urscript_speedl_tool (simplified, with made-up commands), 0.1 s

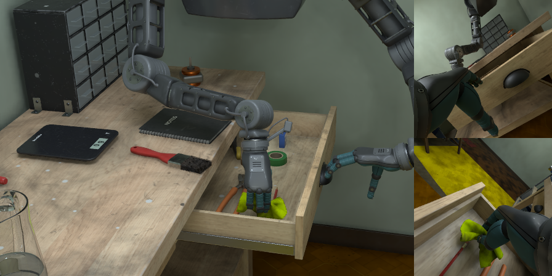R 96 855 1370, 0 98 20, -2 20 -98, 0, tips 18 43 123, 22 56 127, 6 51 125, -13 47 122. L 317 830 1422, -46 88 13, 84 48 -25, 96, tips 15 12 123, 21 -106 124, 4 -106 125, -13 -107 122. Camera 1637, -2 44 90, 100 4 0

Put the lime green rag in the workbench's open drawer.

right: speedl(in_tool([0.001, 0.022, 0.079, 0.00, 0.00, 0.00]), a=5)
right: rq_move(255)
right: set_thumb([0.000, 0.000, 0.000])
right: set_index([0.000, 0.000, 0.000])
right: set_middle([0.000, 0.000, 0.000])
right: set_ring([0.000, 0.000, 0.000])
left: speedl(in_tool([0.000, 0.046, 0.101, 0.00, 0.00, 0.00]), a=5)
left: rq_move(0)
left: set_thumb([0.000, 0.000, 0.000])
left: set_index([0.000, 0.000, 0.000])
left: set_middle([0.000, 0.000, 0.000])
left: set_ring([0.000, 0.000, 0.000])
